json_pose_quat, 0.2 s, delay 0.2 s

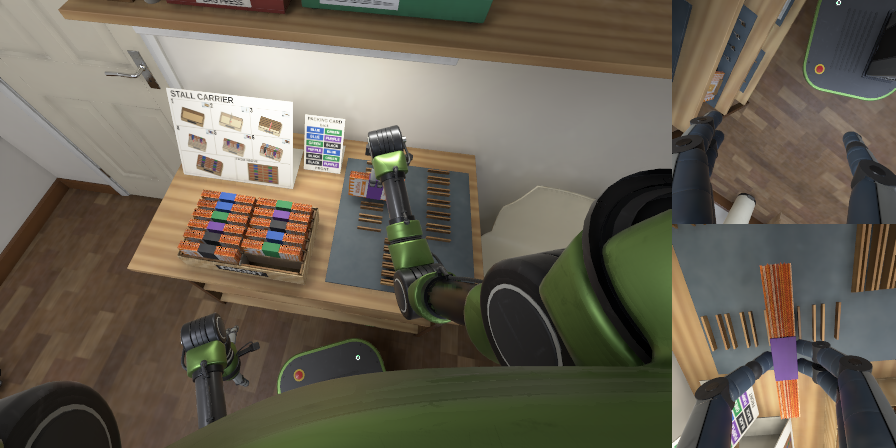R 603 -288 152, 0 0 -100, -91 42 0, 20, tips 0 -18 145, 12 19 146, -12 19 147. L 224 236 -14, 17 2 -98, -98 -10 -17, 126, tips 0 75 145, 12 -74 147, -12 -74 147. Base. Head -15 62. Camera 94 -17 904, 45 -12 -89, -26 -97 0
{"right": {"position": [0.603, -0.288, 0.152], "rotation": [0.000, 0.538, -0.843, 0.001], "gripper": 0.020, "thumb": [0.000, -0.018, 0.145], "index": [0.012, 0.019, 0.146], "middle": [-0.012, 0.019, 0.147]}, "left": {"position": [0.224, 0.236, -0.014], "rotation": [0.065, -0.739, 0.668, -0.057], "gripper": 0.126, "thumb": [0.000, 0.075, 0.145], "index": [0.012, -0.074, 0.147], "middle": [-0.012, -0.074, 0.147]}, "base": [0.000, 0.000, 0.000], "head": [-0.263, 1.085]}

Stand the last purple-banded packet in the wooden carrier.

{"right": {"position": [0.596, -0.270, 0.237], "rotation": [-0.001, 0.526, -0.851, 0.001], "gripper": 0.005, "thumb": [0.000, -0.008, 0.142], "index": [0.012, 0.011, 0.144], "middle": [-0.012, 0.010, 0.144]}}
